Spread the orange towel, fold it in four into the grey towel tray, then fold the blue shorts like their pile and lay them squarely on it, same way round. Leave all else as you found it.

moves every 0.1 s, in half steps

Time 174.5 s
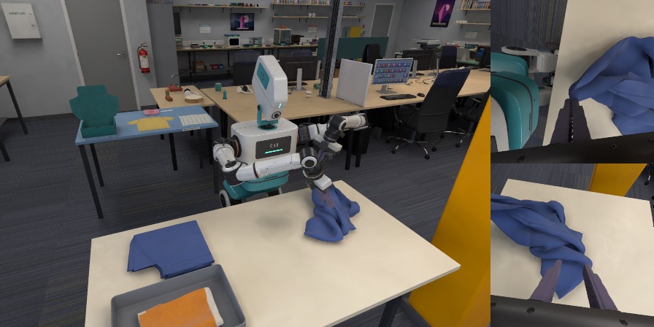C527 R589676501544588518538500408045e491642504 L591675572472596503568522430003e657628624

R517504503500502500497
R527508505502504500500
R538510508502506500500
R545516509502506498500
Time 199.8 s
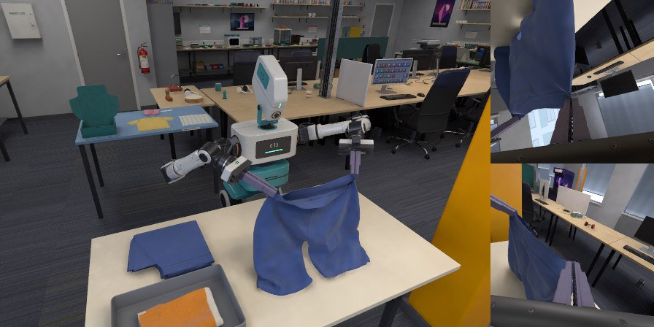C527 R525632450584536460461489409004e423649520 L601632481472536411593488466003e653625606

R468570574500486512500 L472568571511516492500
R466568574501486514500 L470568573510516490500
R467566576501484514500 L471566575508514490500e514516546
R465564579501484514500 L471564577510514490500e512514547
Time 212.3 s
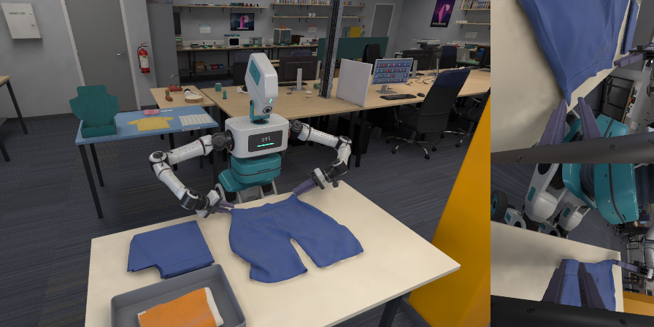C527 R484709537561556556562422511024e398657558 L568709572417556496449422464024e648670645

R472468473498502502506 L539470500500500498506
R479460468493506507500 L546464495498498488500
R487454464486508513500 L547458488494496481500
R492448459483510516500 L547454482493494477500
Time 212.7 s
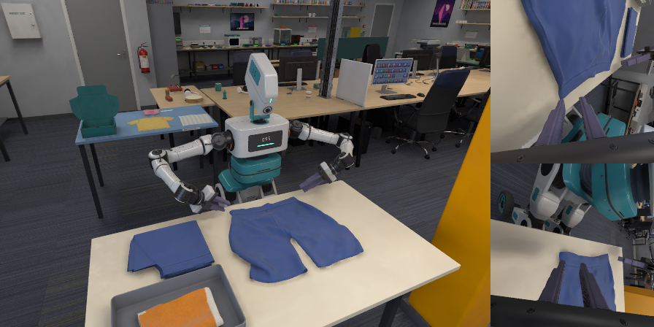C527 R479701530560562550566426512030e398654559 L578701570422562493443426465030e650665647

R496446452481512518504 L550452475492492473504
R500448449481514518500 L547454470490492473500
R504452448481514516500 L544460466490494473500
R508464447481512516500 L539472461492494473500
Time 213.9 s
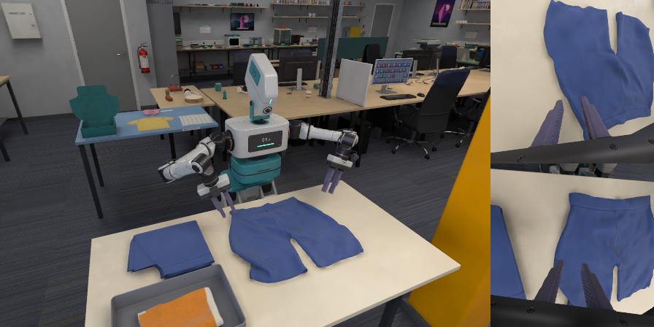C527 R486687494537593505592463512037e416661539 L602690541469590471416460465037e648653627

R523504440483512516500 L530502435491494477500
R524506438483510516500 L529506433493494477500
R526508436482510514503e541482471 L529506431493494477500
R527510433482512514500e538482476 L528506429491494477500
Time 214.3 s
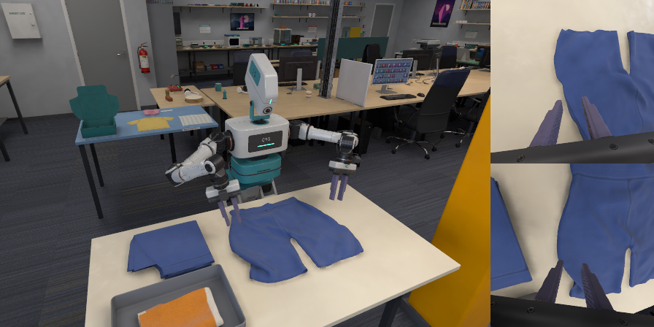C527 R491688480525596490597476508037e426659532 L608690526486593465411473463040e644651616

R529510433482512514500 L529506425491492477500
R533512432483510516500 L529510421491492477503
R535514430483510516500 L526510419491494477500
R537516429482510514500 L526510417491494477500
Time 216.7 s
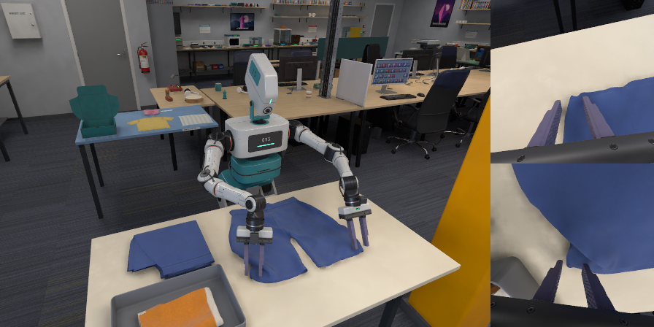C527 R509715440498593463600500494040e462661522 L623714476516586451405500469044e615657584

R500504500
hold
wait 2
R500502500 L500502500
R500504500 L500504500
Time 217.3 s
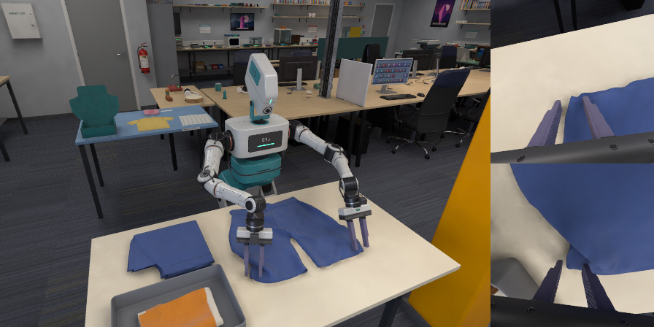C527 R509715440498593462600500494040e462662522 L623715476517586451405500469044e615657584

R500506500 L500506500
R500508500 L500506500
R500508500 L500506500500498502500
R500506500 L500508500
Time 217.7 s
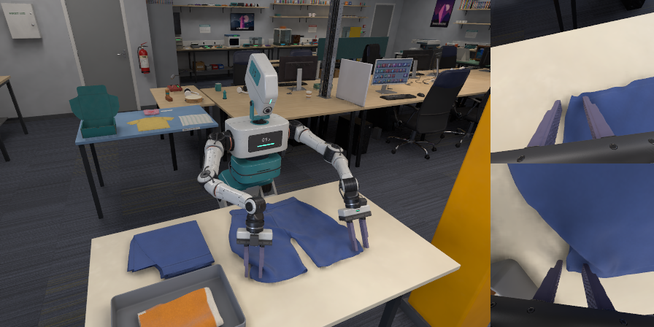C527 R509716440498593462600500494040e462662522 L623716476516586451405500468044e615657584

R500508500 L500508500
R500510500 L500508500
hold
R500502500 L500502500
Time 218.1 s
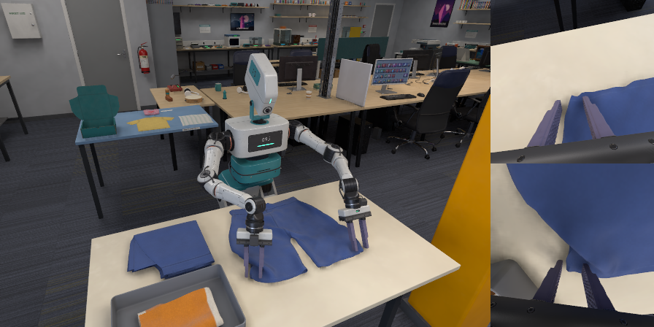C527 R509717440498592462600499494039e462662522 L623716476516586451405499468044e615658584

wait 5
R500504500 L500504500
R500506500
R500508500502498502500 L500506500502502498500
hold
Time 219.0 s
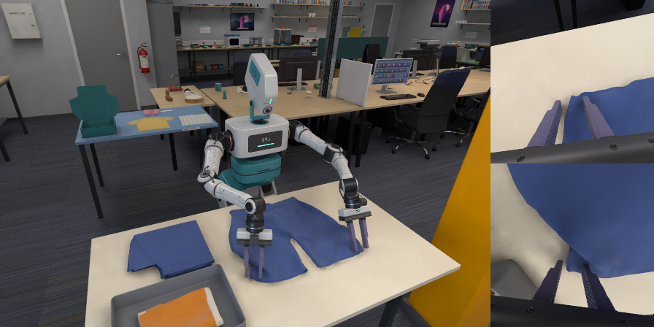C527 R509717440498593463600500494040e462662522 L623716476516586451405500468044e615658584

hold
L500508500
R498510500500500502495 L500508500502500500494
hold
hold
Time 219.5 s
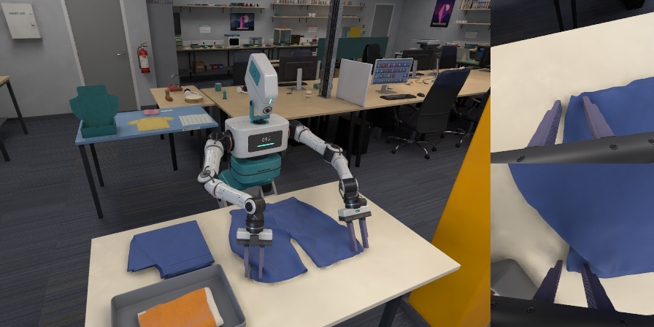C527 R509717440498593462600500494040e462662522 L623716476516586451405500468039e615658583

hold
hold
hold
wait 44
R498508500502500502490 L502508502500500500494
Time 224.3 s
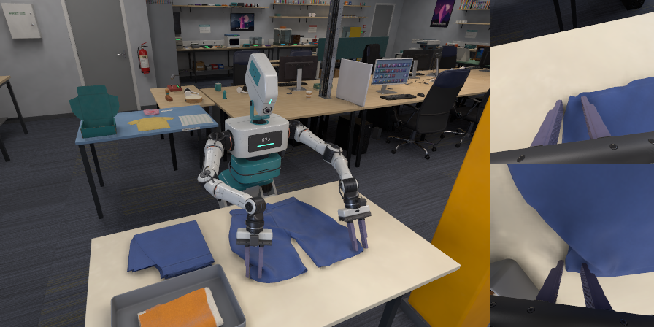C527 R510717440498593462600499494035e462662522 L623716476516586451405500468038e614658583

R498508500502500502490
R498510500500500502490
hold
hold
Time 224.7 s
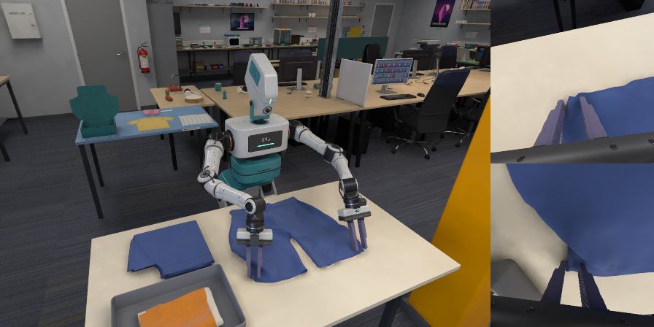C527 R510717440499593462600499495025e462662522 L623716476516585450405500469032e615658584

R496508501502500502504
hold
hold
hold
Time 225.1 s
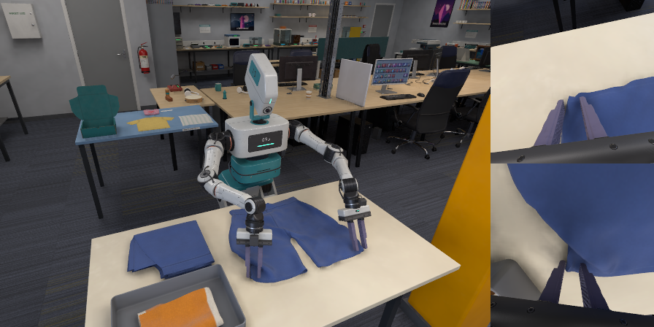C527 R509717440499593463600499494029e462662522 L623716476516585450405500469032e615658584

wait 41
R498508500500500502494 L502508502502500500490
L502508502502500500490
L502508502502500500490
hold
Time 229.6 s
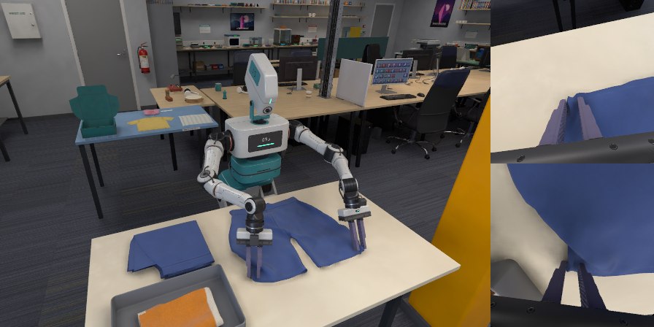C527 R510717440499593462600499495023e462662522 L623716476516585450405499469022e615658584

R498510500502500502497 L502508502502498498503
hold
R498508500502500502495 L504508501502500500495
hold
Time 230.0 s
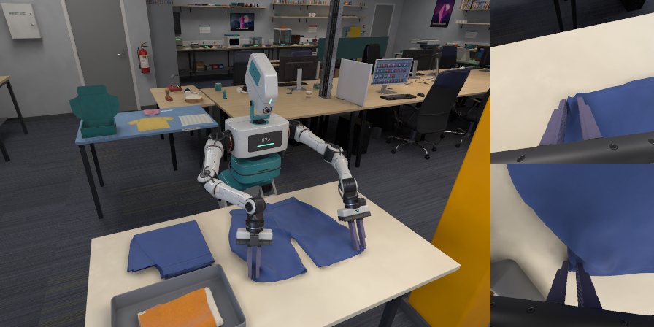C527 R510717440499593463600499495016e462662522 L623716476517585450405500468022e615658584

hold
R498510498500500502500
hold
hold
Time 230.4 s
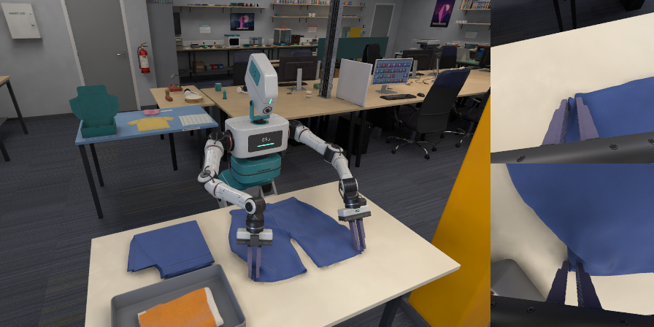C527 R510717440499593463600499495016e462662522 L623716476516585450405500469018e615658584

R496508501500500502494 L502508500502500500493
hold
R498510498502500502494
hold
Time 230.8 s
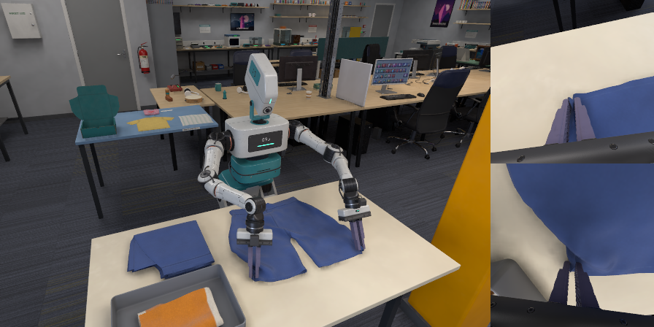C527 R510717440499593463600499495012e462662522 L623716476516585451405500469011e615658584

hold
hold
R496508501500502502494 L502508502502500500496
R496508501500502502494
R498510500500500502494
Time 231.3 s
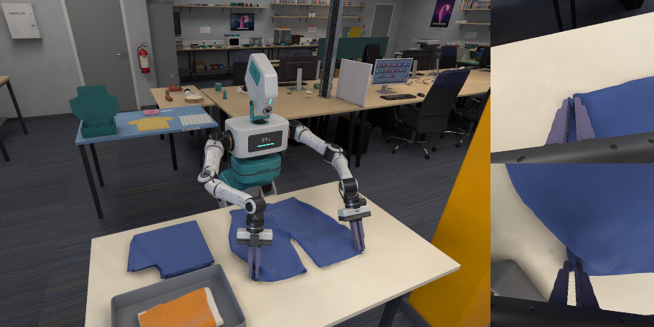C527 R510717440498593463600499494012e462662522 L623716476516585451405500469011e615658584

L502508502502498500504
R498510498502500502503 L502508500
hold
hold
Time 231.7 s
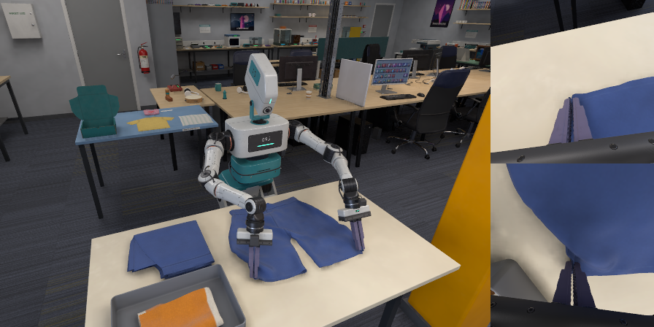C527 R510717440498593463600500494005e463662522 L623716476517586451405500468005e615658584

hold
R498510500500500502497
hold
hold
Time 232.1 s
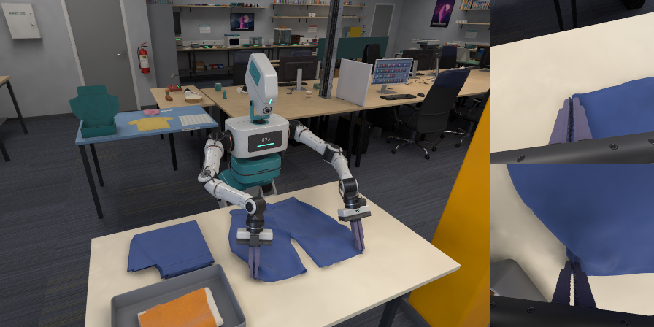C527 R509717440498593463600500494006e462662522 L623716476517586451405500468005e615658584

R500502498500500500509 L500502498500500500500
hold
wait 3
R502504500500500500495 L502504500500500500495
hold
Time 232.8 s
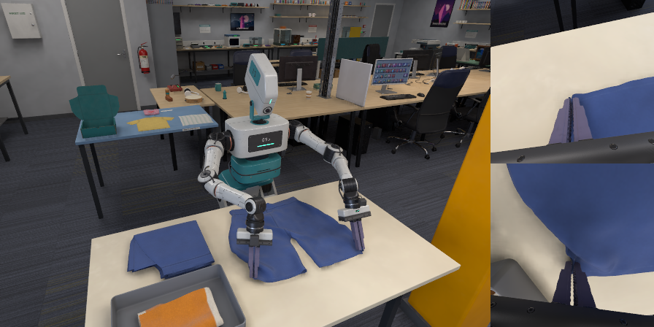C527 R510717440498593462600500494005e462662522 L623716476517586451405500468005e615658584

R500504500
hold
hold
hold
hold
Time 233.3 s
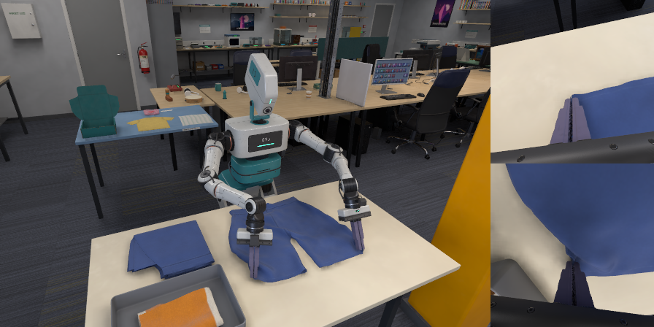C527 R510717440498593462600500494002e462662522 L623716476517585451405500468003e615658584

R500498498500498500500 L502498500
R499490494500496500500 L502492500502496500500
R498480490500494500500 L504482499
R498474488498492500500 L504476501500494500500
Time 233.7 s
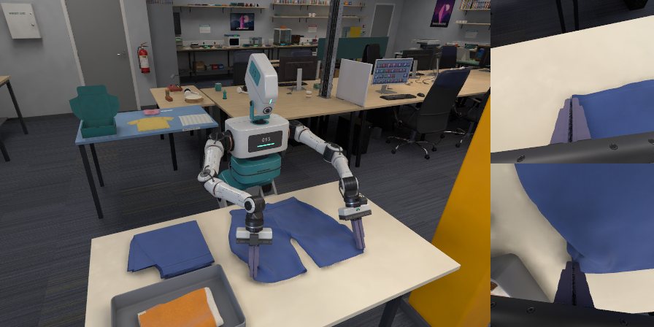C527 R509715439499593462600500497002e462661522 L623714475517586452406501467003e614656583

R498474482496490501500 L509476502500492500500
R497478476496488501500 L511478502500490500500
R500484469496484499500 L513484502500488500500
R501490463494480499500 L516490501500486500500
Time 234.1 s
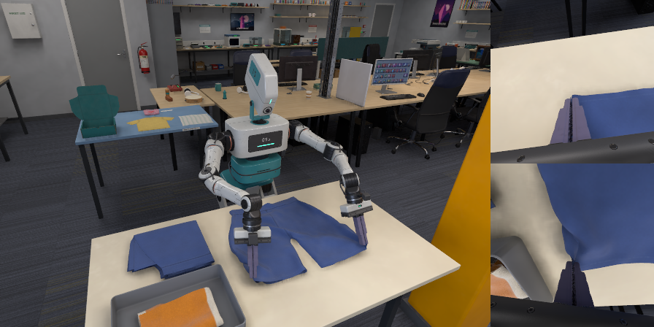C527 R509710434503592460600500507002e464658521 L625710476521586453408500460003e614654583

R503496465492480500500 L516496501500486500500
R500502471492482500500 L514502499500486500500
R500512480496486499500 L510514500500490500500
R499524486498490498500 L506522501500494500500
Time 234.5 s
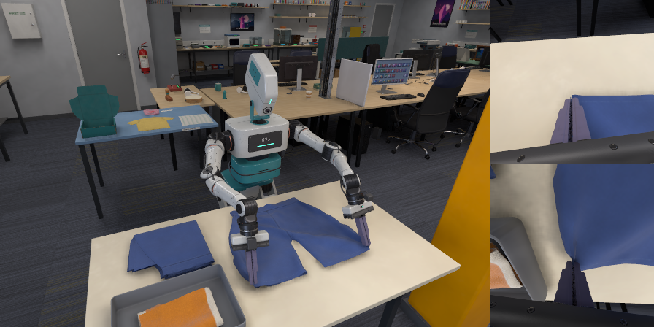C527 R509711427509590457598500521002e466657521 L628711476525586456413500451003e611653581

R501524494498494498500 L504524501500496498500
R499518496496496501500 L502518500500496498500
R500510498498498500500 L500512500500498500500
hold
